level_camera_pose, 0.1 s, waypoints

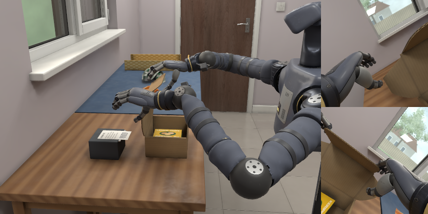R -13 359 1276, -61 79 -5, -79 -61 -4, 65, tips 15 9 124, 21 90 126, 4 88 125, -12 86 122, -27 88 109. L -113 378 1005, -55 76 35, 74 64 -22, 60, tips 15 -9 125, 21 -84 125, 4 -84 125, -12 -85 122, -28 -87 109. Base. Camera 1368, 0 34 94, 100 1 0
R497590569439579495421439496065t500500500i500500500m500500500r500500500l500500500 L472594501445576535574564478060t500500500i500500500m500500500r500500500l500500500 B500500500

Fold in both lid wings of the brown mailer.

R489588587439578489422438496059t500507500i500499500m500496500r500499500 L472595501445576535574564477060i500501501
